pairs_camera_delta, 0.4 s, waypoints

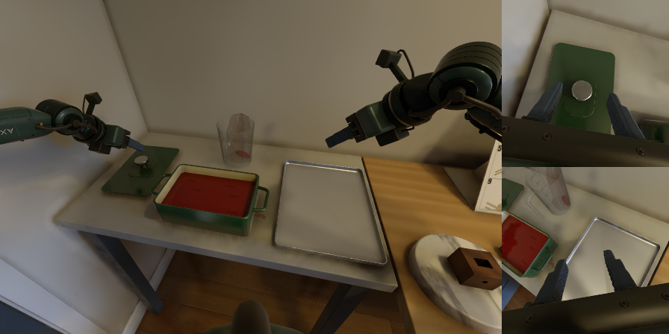R 192 -62 461, -32 23 92, 86 -33 39, 53. L -361 -62 656, 14 19 97, 98 12 -16, 64. Base. Head 0 40. Camera 1268, 0 -77 -64

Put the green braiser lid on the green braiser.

R: position x=+0 y=+0 z=+0 rotation rx=-0.1 ry=-0.1 rz=-0.1 | L: position x=+1 y=+6 z=+14 rotation rx=+0.0 ry=-0.1 rz=+0.0 | base forward=+0 left=+0 turn_left=+0.0
